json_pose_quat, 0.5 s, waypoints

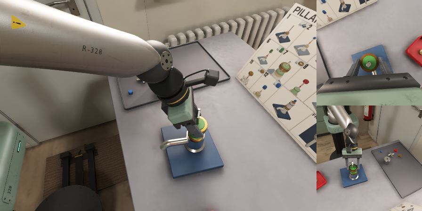R 674 -56 129, 41 -16 -90, -37 -93 0, 54. Base. Camera 527 -292 530, 13 63 -76, 95 -31 -9
{"arm": {"position": [0.674, -0.056, 0.129], "rotation": [0.041, 0.957, -0.182, 0.222], "gripper": 0.054}, "base": [0.000, 0.000, 0.000]}

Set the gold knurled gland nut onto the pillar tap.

{"arm": {"position": [0.674, -0.057, 0.105], "gripper": 0.044}}
